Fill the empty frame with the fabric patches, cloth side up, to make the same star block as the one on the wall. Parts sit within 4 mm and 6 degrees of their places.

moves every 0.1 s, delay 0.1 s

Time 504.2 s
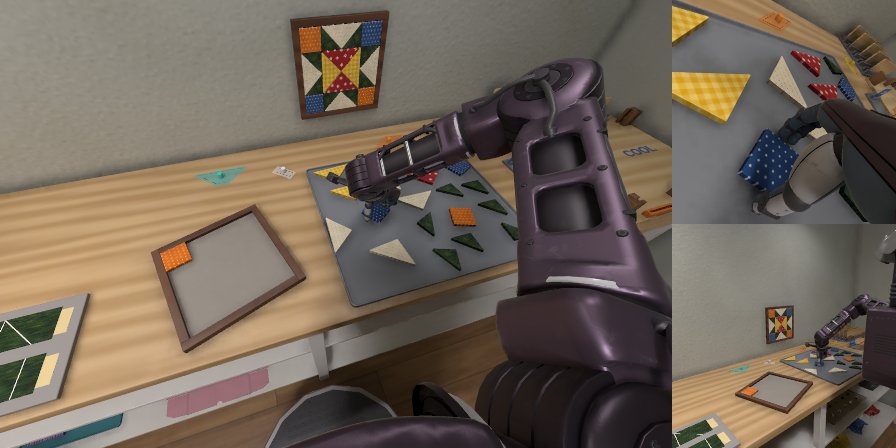C552 R524622360500600500560500580060t512503605i520575605m506576605r492534556l482532550e559537320 E483552

Rt500504500i500496500m500496500
Rt500504500
Rt500503500i500499500r500500499
R499497499t500504500i500499500r500500498l500500498
R499489499t500505500i500498500m500498500r500500497
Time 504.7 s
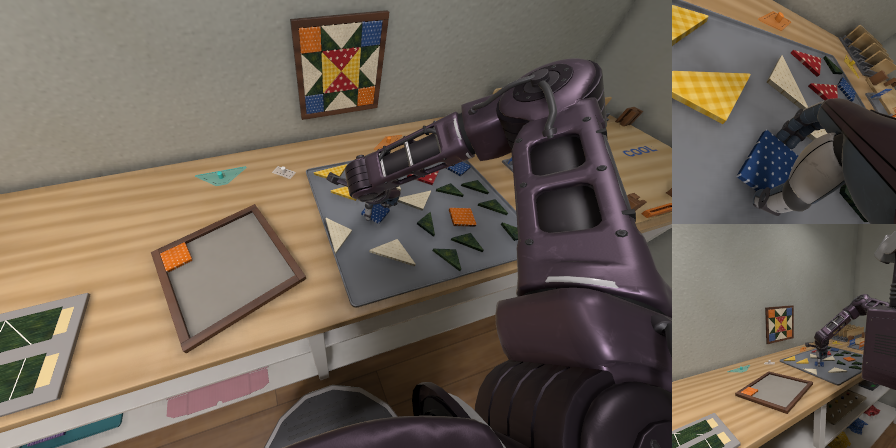C552 R524623360500600500560500580052t513506605i520571605m506571605r492533556l482532550e559537320 E483552

R499480499l500500498
R500484498i500497500m500497500r500500498l500501498
R500492498
hold
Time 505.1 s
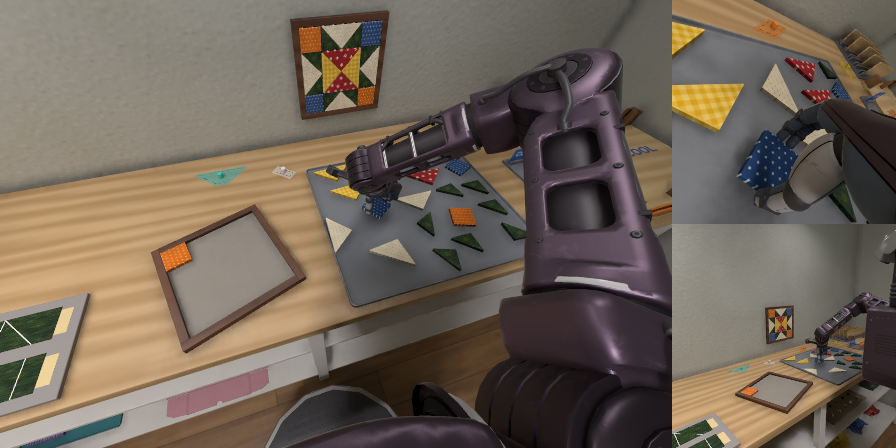C552 R524617360500600500560500580051t513507605i520571605m506571605r492533553l482533548e561534319 E483552

Rr500501499
hold
R496495499500499500500
R489485498500496500500
R479480497500491500500
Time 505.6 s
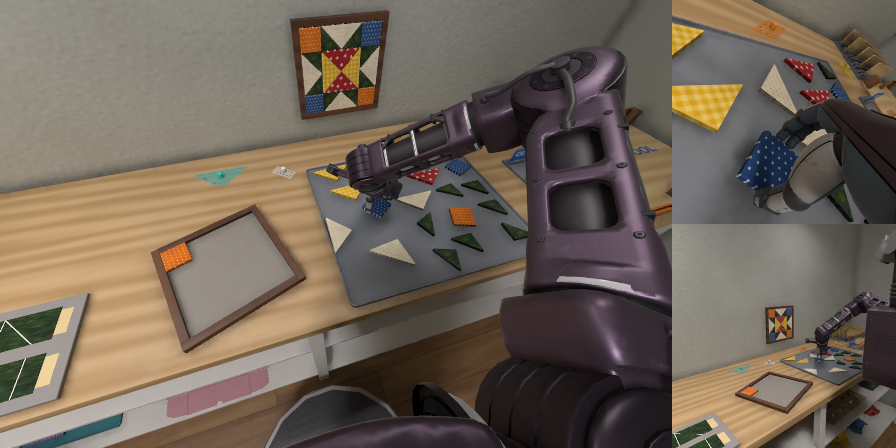C552 R523616360500600500560500580051t513507605i520570605m506570606r492534552l482534547e561534319 E483552

R468481495500486500500
R457486493500481500500e480489503
R448490492500477500500e473492505
R444495492500475500500e471495505
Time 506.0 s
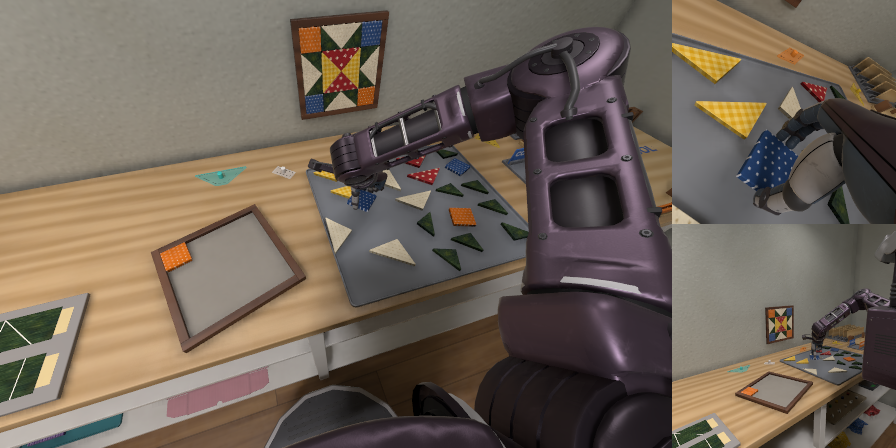C552 R512609359500600500544500590051t513507605i520570605m506570606r492534552l482534547e556530319 E483552

R444498492500475500500e471499505
R445499492500475500500
R444499492500475500500e476512506
R443499491500475501500e475513505
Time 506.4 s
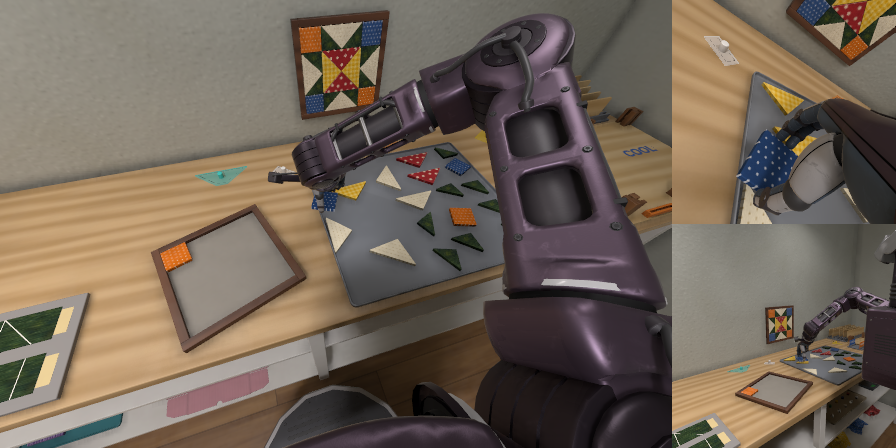C552 R489608356501600500511500599051t513507605i520570605m506570606r492534552l482534547e544529321 E483552

R444500491500475501500e472509503
R444501492501475501500e469507501
R443503492501475501500e467509500
R446507492500476500500e470516500
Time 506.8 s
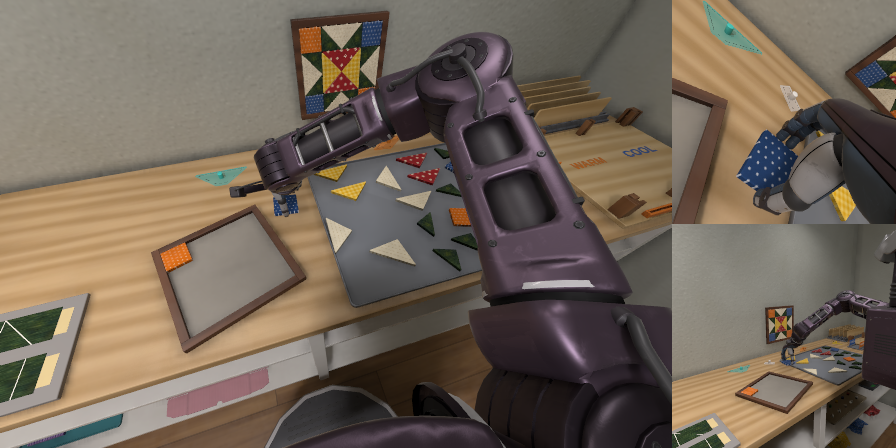C552 R466608353500600500475500597051t513507605i520570605m506570606r492534552l482534547e532533323 E483552

R451510493500478500500e475526501
R462514494500483501500e483530501
R474517496500488501500e489527500
R485515497500493501500t501505500r500500499l500500499
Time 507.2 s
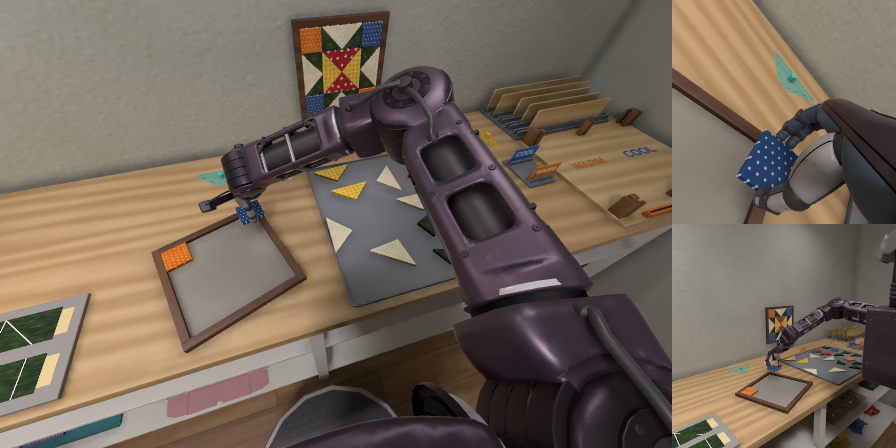C552 R447612350501600500448500585051t513507605i520570605m506570606r492534552l482534547e522541323 E483552

hold
hold
R500500499
hold
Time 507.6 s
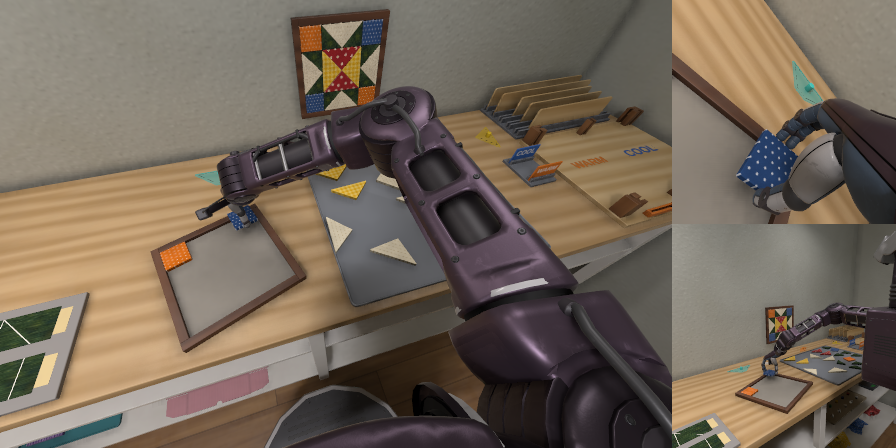C552 R443616350500600500442500582051t513507605i520570605m506570606r492534551l482534546e519545323 E483552

hold
R500504500
R501509500501499500500
R501511500
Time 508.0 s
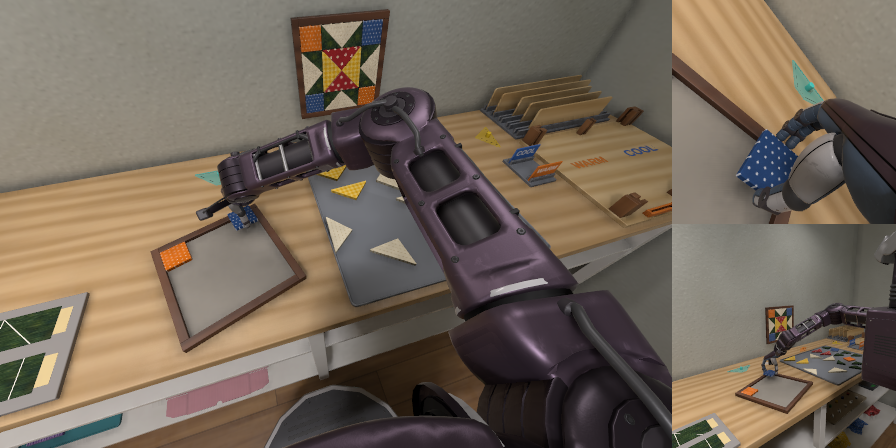C552 R443616350500600500442500582051t513507605i520570605m506570606r492534551l482534546e519546323 E483552

R501509500
hold
R500501500t500504500i500498500m500498499
R500500500t500501500i500499500m500499500
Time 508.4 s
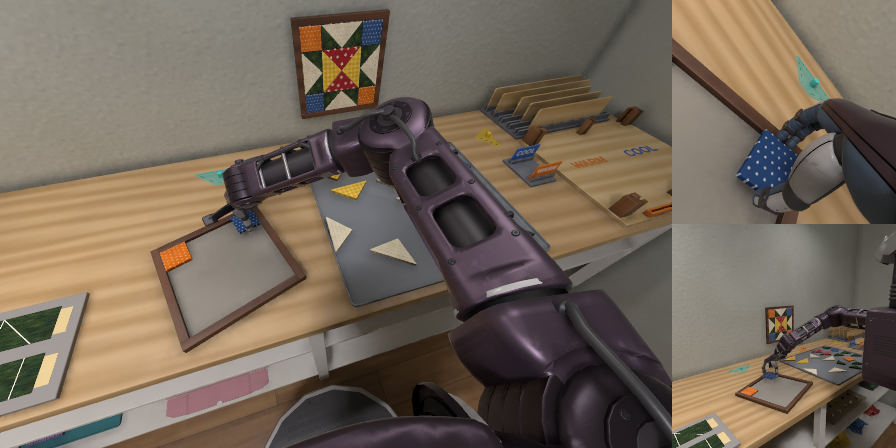C552 R443620350500600501442499581051t513507605i520570605m506570605r492534551l482534546e519549323 E483552

R500499500t500499500i500501500m500501500
Rt500497500i500503500m500504501
hold
Rm500503500
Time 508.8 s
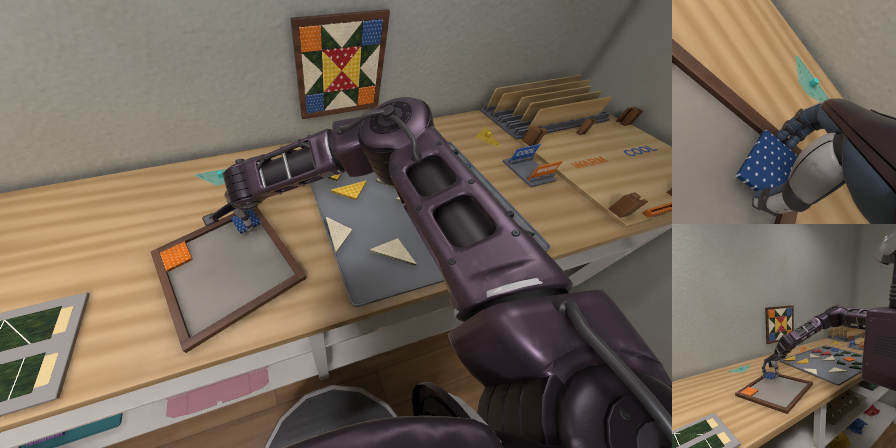C552 R444620351500600501442499581053t513505605i520571605m506571605r492534551l482534546e519549323 E483552

Rt501500500i500501500
Rt500501500
Ri500502500m500501500r500500502l500500501
Rt499500500r500499502
R500496499t499489500i500512500m500512500r500499503
R500490499t499487499i500510500m500513499r500500502l500500501
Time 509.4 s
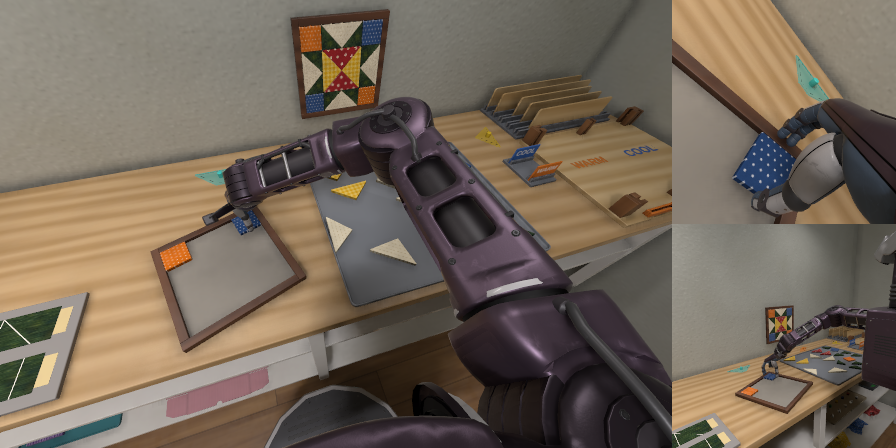C552 R444620351500600500442499581058t513504605i520575606m506575606r492534552l482534547e519549323 E483552

R503482499m499511500r500500502l500500501
R509477500500498499500t500496499i500504499l500500501
R520476502500496499500r500500502l501499503
R532479504500494500500e534481503
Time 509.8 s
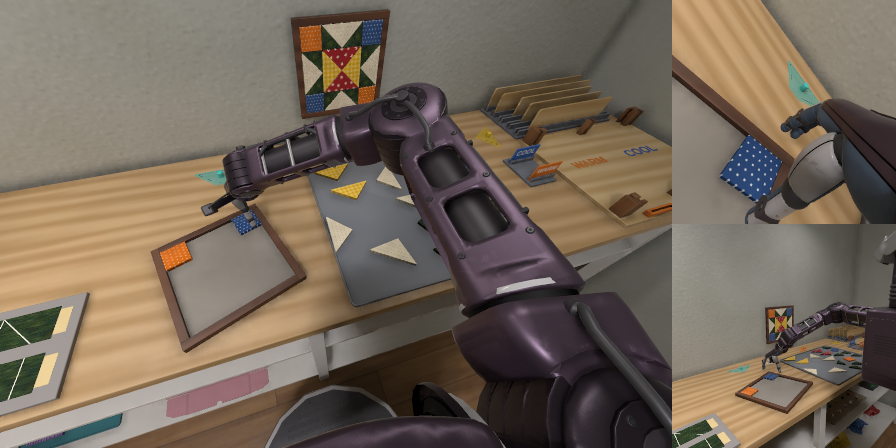C552 R446612351500600501440500580080t512492604i520586605m505587606r492533554l482533548e522545323 E483552

R542484507500492500500l500500501e544484502
R550490508500490500500l500500501e551487499
R555495508499489500500
R556498508499489500500
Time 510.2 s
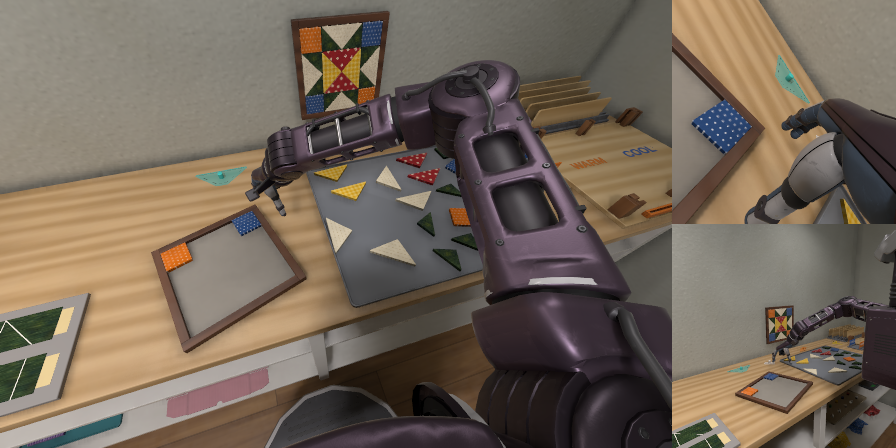C552 R464608354500600501431499573080t512492604i520587605m505587606r492534556l482533550e539539324 E483552

R556499509500489500500
R555500508500489499500e546497487
R555499508500489499500e542496485
R555499509500489500500
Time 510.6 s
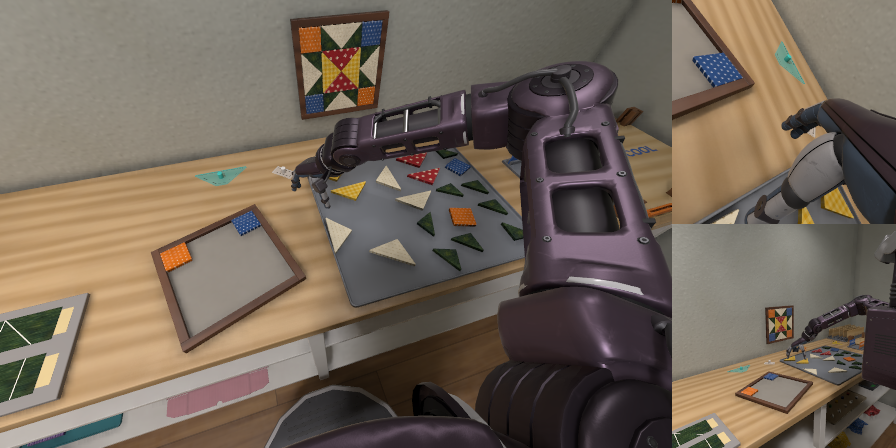C552 R487607358500600500421500561080t512492604i520587605m505587606r492534556l482533550e560538320 E483552

R555499509500489500500
R556500508500489499500
R556500508500489499500
R556500508500488499500
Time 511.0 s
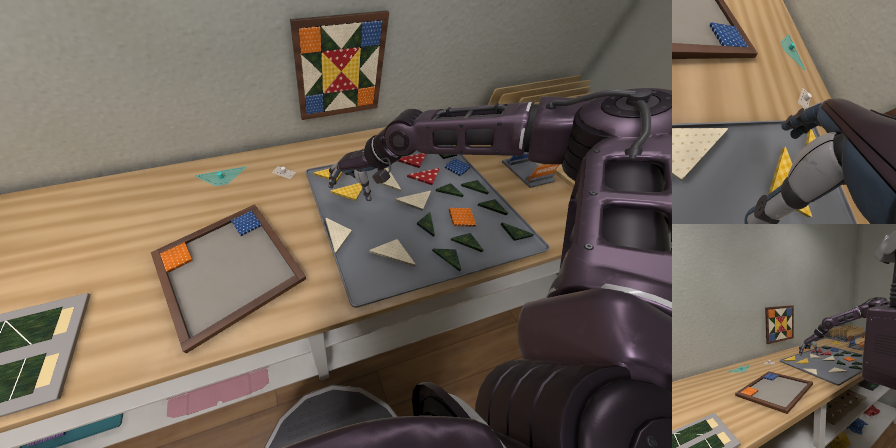C552 R510607362500600500413500549080t512492604i520587605m505587606r492534556l482533550e577541312 E483552

R555502509500488500500
R555505509500488500500
R552509508500489499500e512512491
R546513507501490499500e505509496
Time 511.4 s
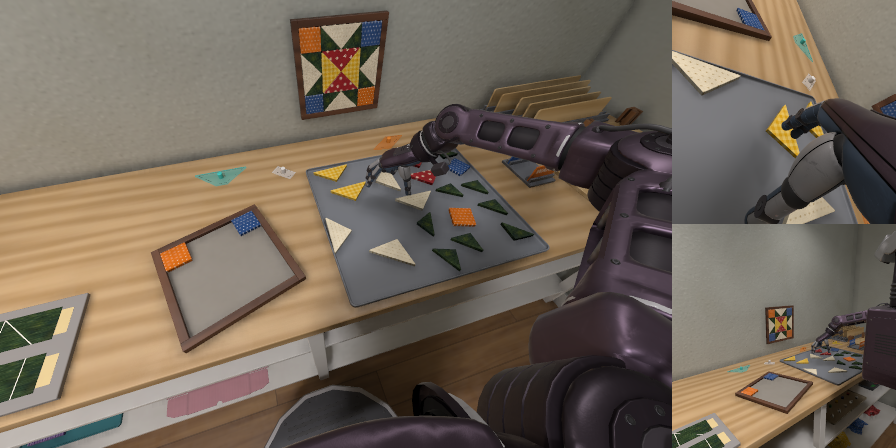C552 R533609366499600500406499534080t512492604i520587605m505587606r492534556l482533550e587548305 E483552

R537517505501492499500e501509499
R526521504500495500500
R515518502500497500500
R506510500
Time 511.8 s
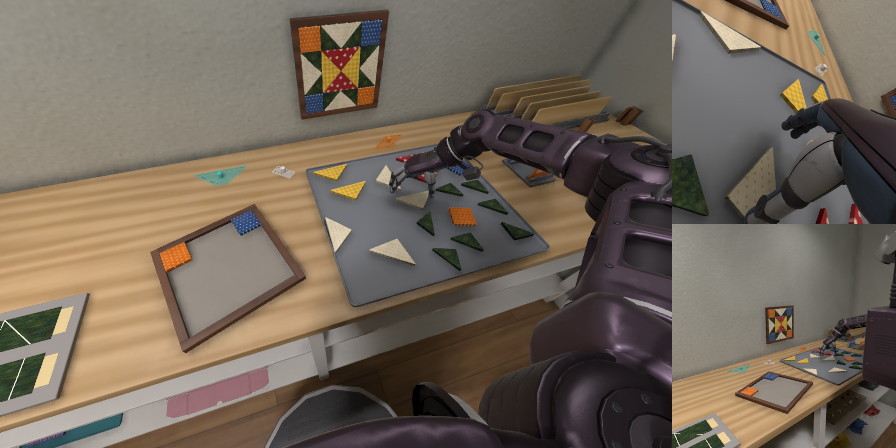C552 R547616368499600500403499525080t512492604i520587605m505587606r492534556l482533550e588552304 E483552

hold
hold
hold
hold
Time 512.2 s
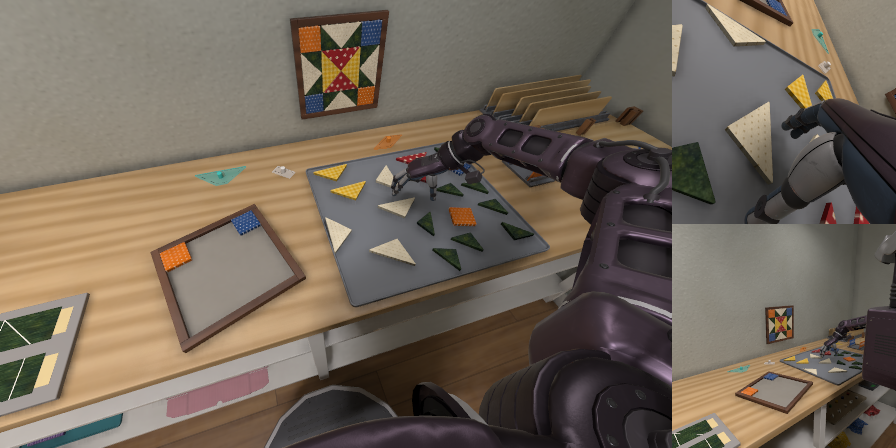C552 R548617369499600500403499524080t512492604i520587605m505587606r492534556l482533550e588553305 E483552

R494497497500500499500
R487495493
R477495488500501499500
R471498484
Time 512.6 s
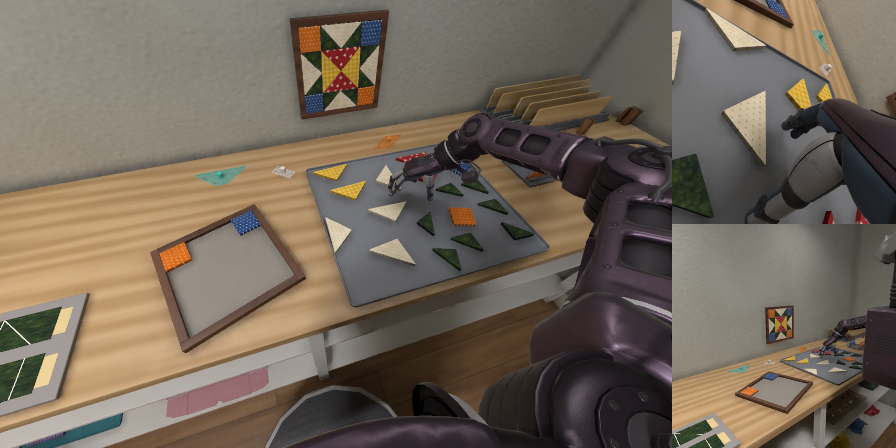C552 R545616367500600500403500524080t512492604i520587605m505587606r492534556l482533550e588553304 E483552

R473501485
R481502489
R490502494
hold
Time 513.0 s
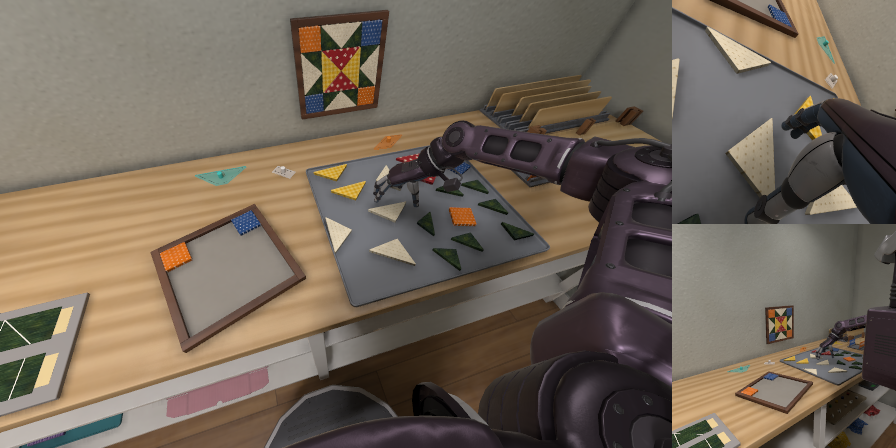C552 R535617362501600500403501525080t512492604i520587605m505587606r492534556l482533550e589552304 E483552

hold
hold
R497498498
R493497496500501501500
R488497493e500494501
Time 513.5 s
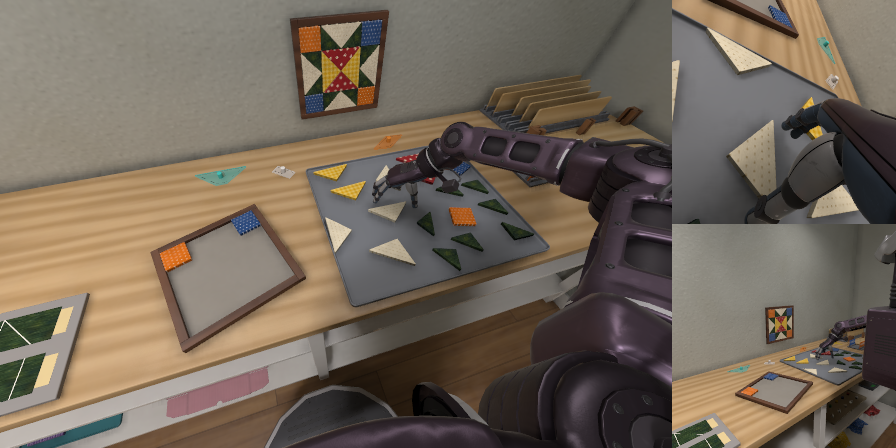C552 R535617362500600500403500525080t512492604i520587605m505587606r492534556l482533550e588552304 E483552

R485499491500501500500e499494501
R486500492
R490501494500501500500
R495501496
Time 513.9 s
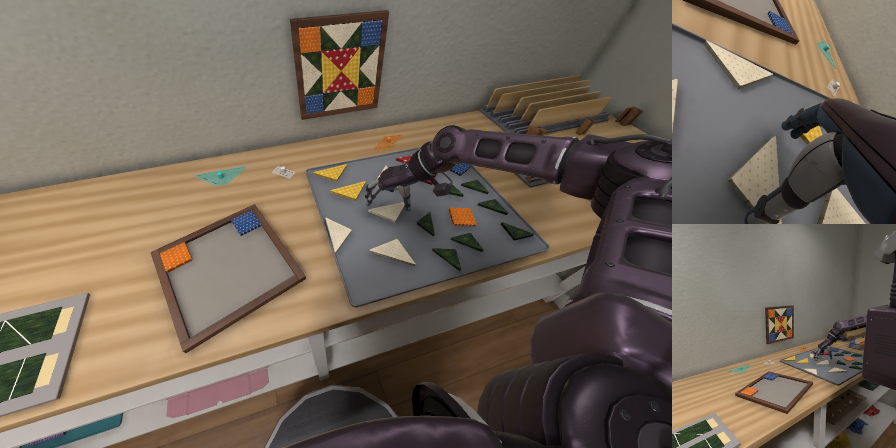C552 R530617359500600500403500526080t512492604i520587605m505587606r492534556l482533550e588550304 E483552

hold
hold
hold
R499505499
R499510499
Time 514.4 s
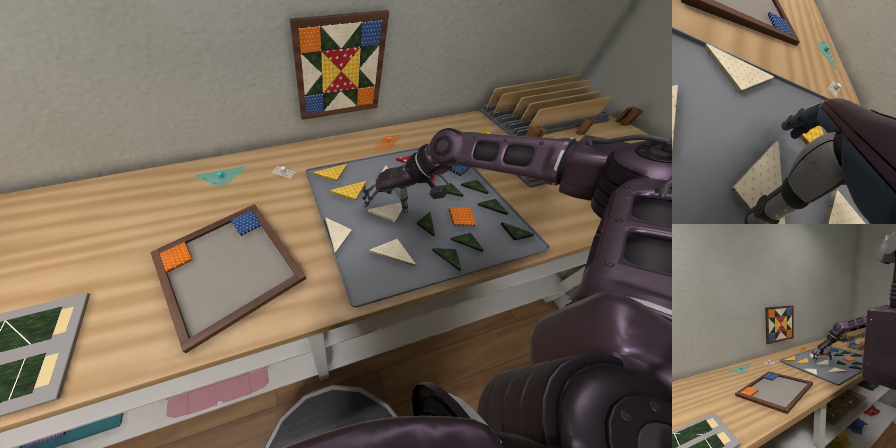C552 R529617358500600500404500527080t512492604i520587605m505587606r492534556l482533550e588550304 E483552

R499512500
R500510500
R500506499
R499503499t500507501i500494501m500495500
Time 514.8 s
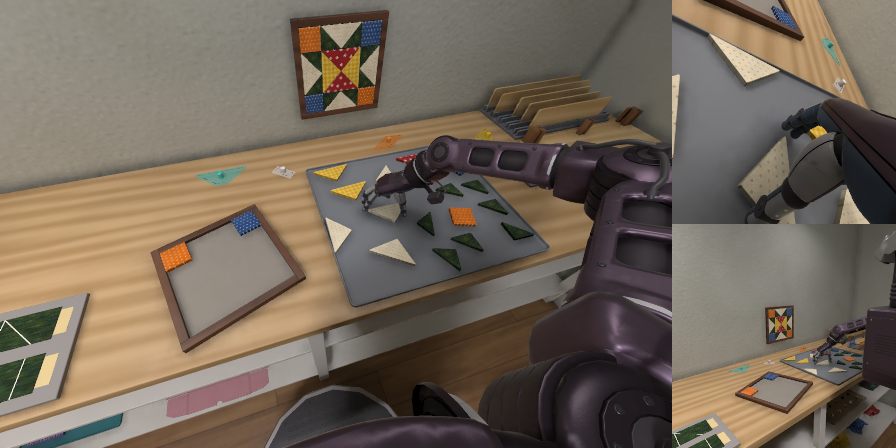C552 R529621358500600500404500527080t512492604i520587605m505587606r492534556l482533550e587552305 E483552

R499501499m500489500
Ri500494500
R499500499t500504500i500496500m500496500
Ri500497500m500498500
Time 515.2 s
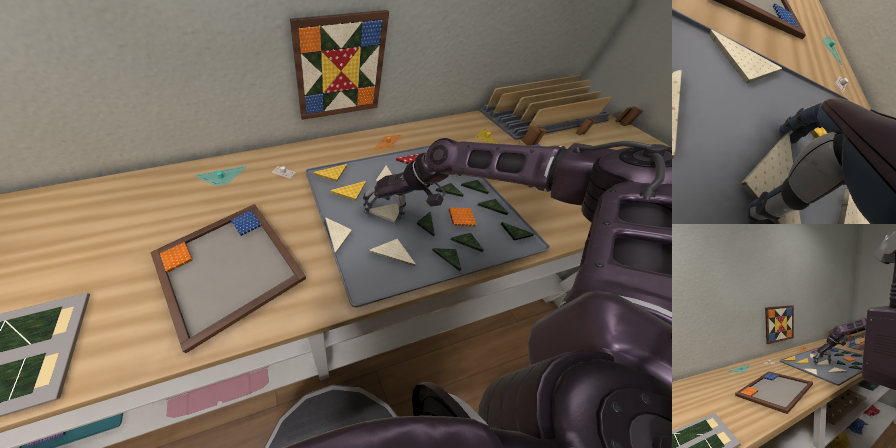C552 R529622358500600500404500527069t513498605i520581606m505579606r492534556l482533550e587552305 E483552

Rt500501500i499500500l500500499
R500498499r500500498l500500498
R500488499t500502500i499499500m501497499
R499479499i500499500
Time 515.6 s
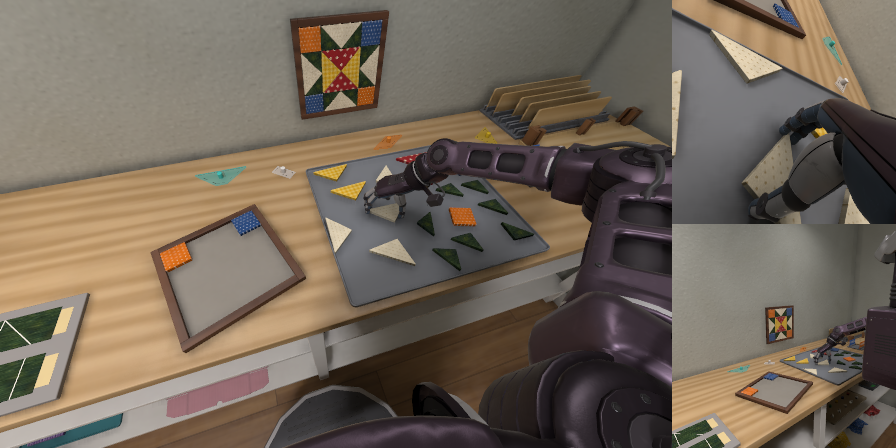C552 R529622358500600500404500527068t513498605i520580606m505578606r492534555l482533549e587553305 E483552

R499483499r500501498l500501499
Rt500503500m500498500
Ri500499500
Rt500504501
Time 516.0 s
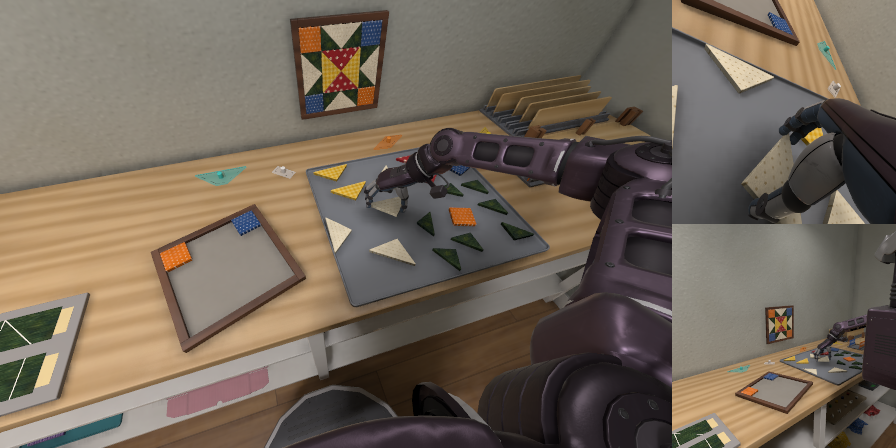C552 R529617358500600500404500527067t513499604i520579605m505577605r492534553l482533548e588550304 E483552

R499499499m500497500
hold
hold
R499499499
hold
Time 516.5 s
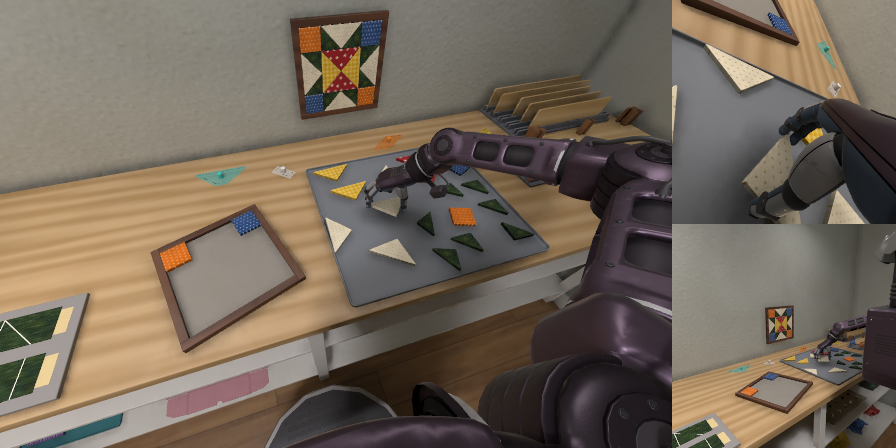C552 R529617358500600500404500527066t513499605i521579605m505577605r492535553l482534548e588550304 E483552

hold
R492488498500499500500
R484478496500498500500
R471476494500497500500e491486507
R461482491500497499500
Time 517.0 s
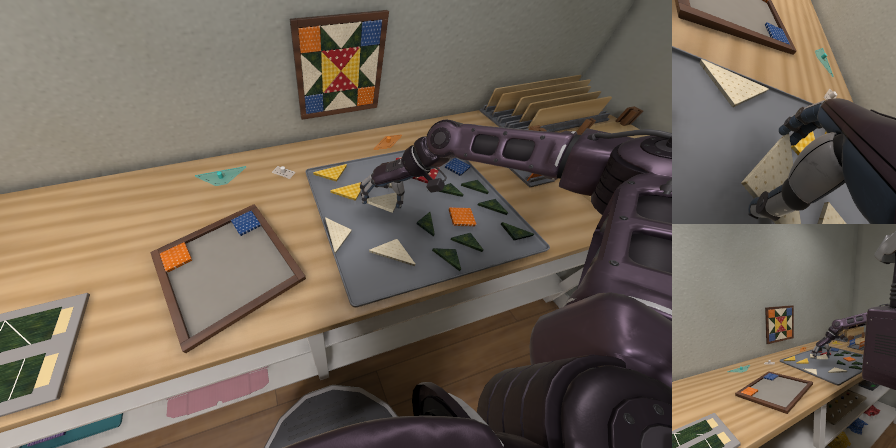C552 R525611358500600500403500525066t513499605i521579605m505577605r492535553l482534548e588549304 E483552

R451487490500496499500
R446492489500495500500
R443496488500495501500
R442499487500495501500e463492521
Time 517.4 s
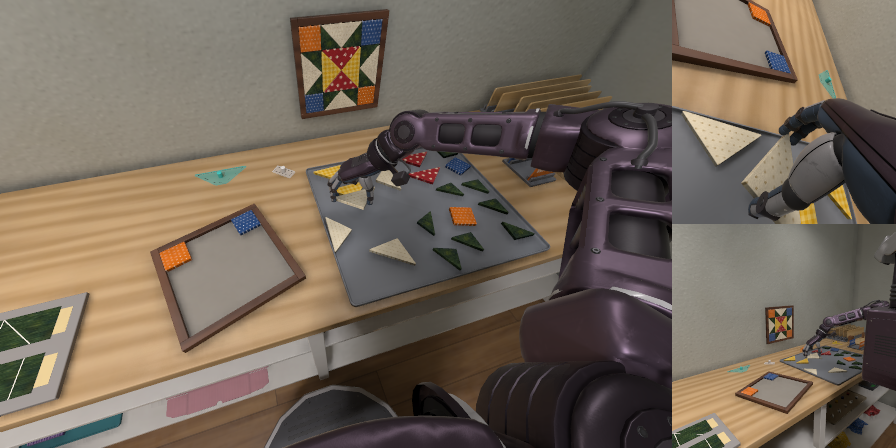C552 R505606354500600500402500519066t513499605i521579605m505577605r492535553l482534548e579544311 E483552

R441499487500495500500
R442499488500495500500t499503500m501498500
R443500488500495500500
R443500487500495501500e454497513
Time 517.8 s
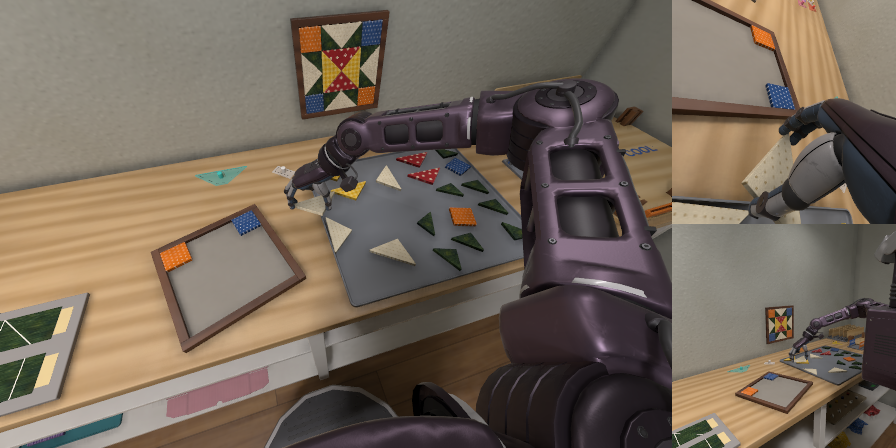C552 R482607349500600499401500512066t513499605i521579605m505577605r492535553l482534548e563541319 E483552

R443499487501495501500
R442499488501495500500
R443499488500495500500
R443500488500495500500
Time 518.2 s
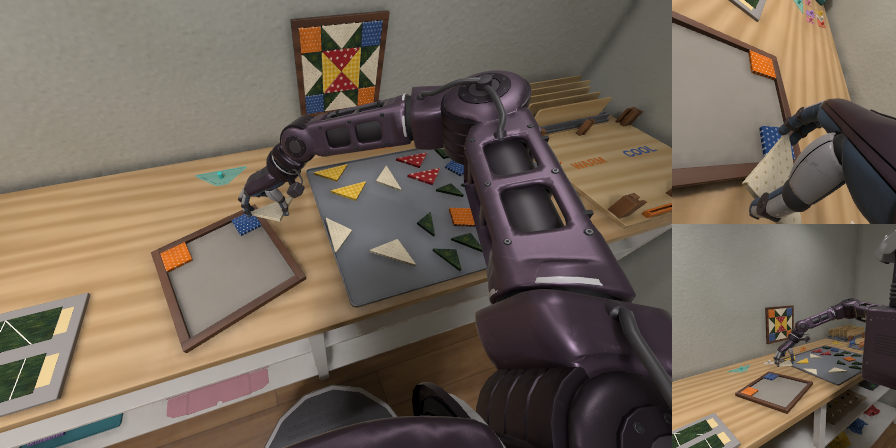C552 R458607344501600500400501505066t512499605i521579605m505577605r492535553l482534548e543541324 E483552

R443503488501495501500e447510498
R443506487501495501500e446512494
R448510488501495500500e450516491
R456513490500496500500e456518488
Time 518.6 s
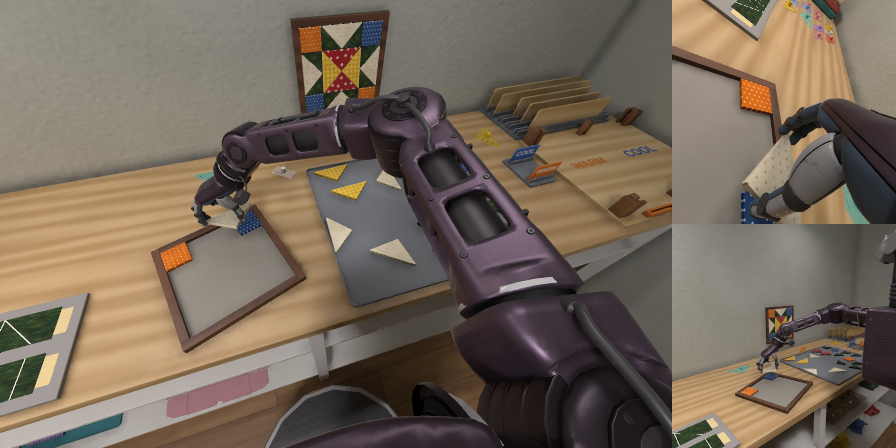C552 R435609339500600500400500498066t512499605i521579605m505577605r492535553l482534548e522546323 E483552

R467518493500497501500
R478519495t501503500i499499500
R490512497501499500500
R497505498
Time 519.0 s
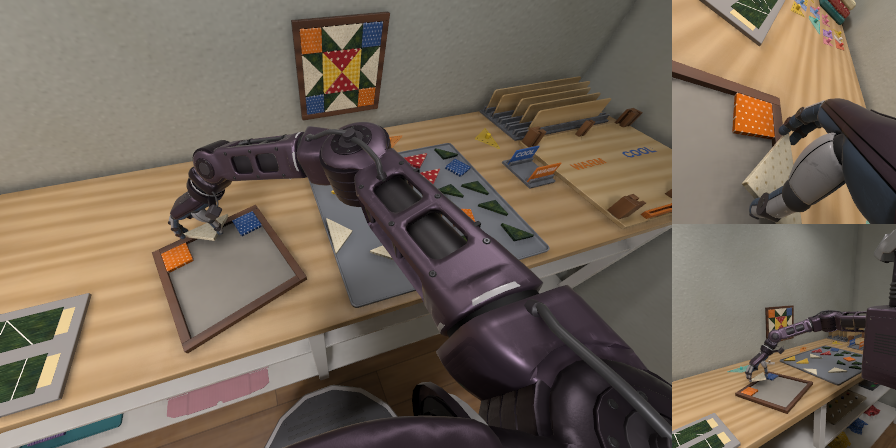C552 R423616337500600499400500494066t512499604i521579605m505577605r492535553l482534548e507554319 E483552

hold
hold
R500499500
hold
hold
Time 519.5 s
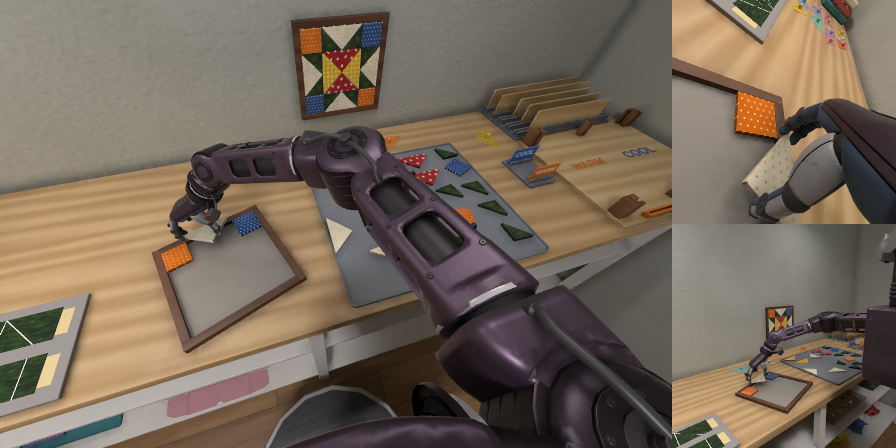C552 R423617337500600500400500493066t513499604i520579605m505577605r492535553l482534548e506555318 E483552

hold
hold
R501500499
hold
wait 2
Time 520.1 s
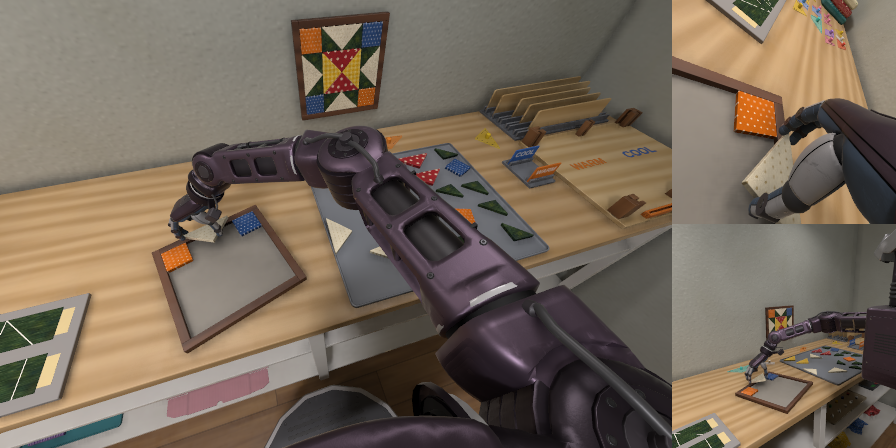C552 R423617337500600500400500493066t513499604i520579605m505577605r492535553l482534548e506555318 E483552

R500505499
R500510499500501501500
R500511499
R501508499t500502500
Rt500501500m500499500
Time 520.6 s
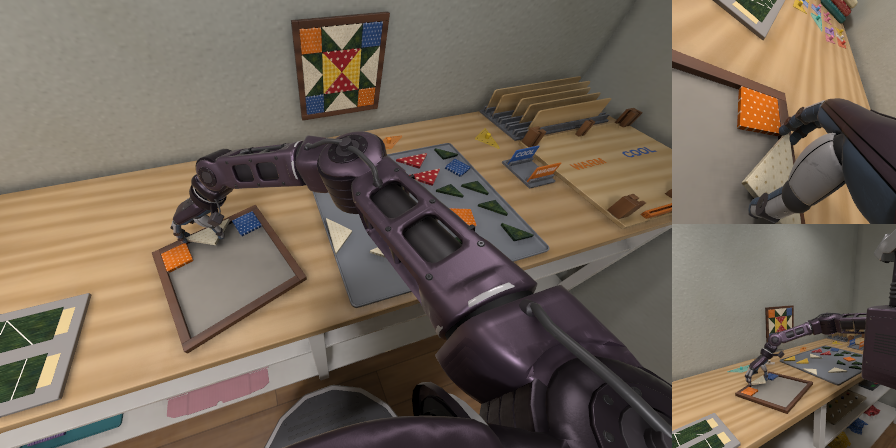C552 R423620337499600500400499494066t513499604i520579605m505577605r492535553l482534548e506558318 E483552

R500500499t500499500i500501500m500501500
Rt500497500i500504500m500504500
Rt500495500i500505500m500505500
Rt500496500i500504500
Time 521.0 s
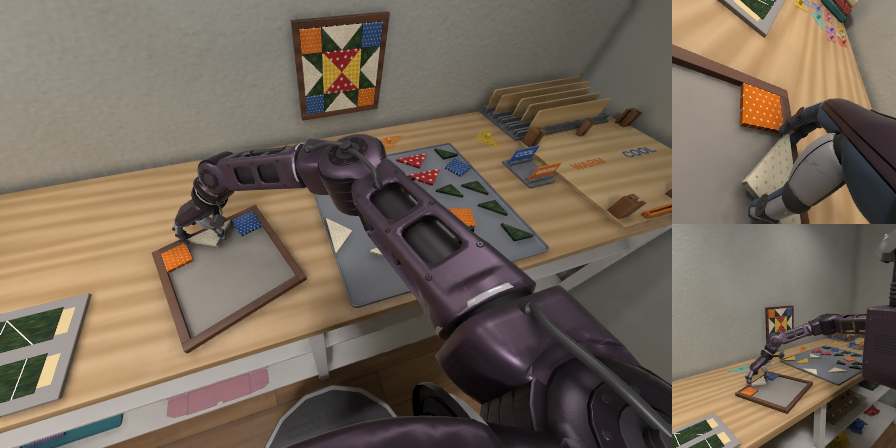C552 R423621337499600500400499494069t513498604i521580605m505578605r492535553l482534548e506558318 E483552

Rt500498500i500501500m500504500r500500501l500500501
Rr500500502
Rt500501500
Ri499500500l500500501
R500498499500500501500r500499501
